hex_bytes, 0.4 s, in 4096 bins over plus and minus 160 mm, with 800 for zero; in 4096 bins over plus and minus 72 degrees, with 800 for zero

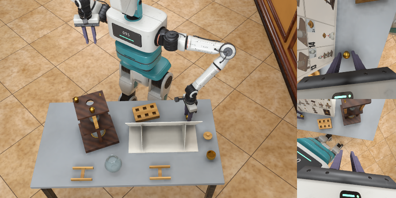R -346 1150 1321, 0 100 0, -100 0 -2, 32. L 219 1633 1131, 0 100 0, -27 0 96, 42. Base. Camera 1655, -2 79 62, 100 2 0

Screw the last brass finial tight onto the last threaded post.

800800800800800800BF980E7FC7C18007FF7F8FFD800800800
